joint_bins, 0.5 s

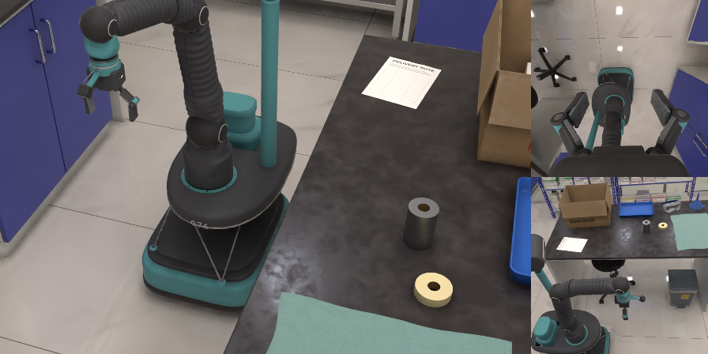R joints 8 3 72 1 104 -9, 485 -56 68, 2 1 -100, 2 -100 -1, 96. Torso joints 140. Camera 1747 711 1082, -73 -23 -64, -30 95 1

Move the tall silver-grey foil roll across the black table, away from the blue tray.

85 121 121 142 111 153 255 128
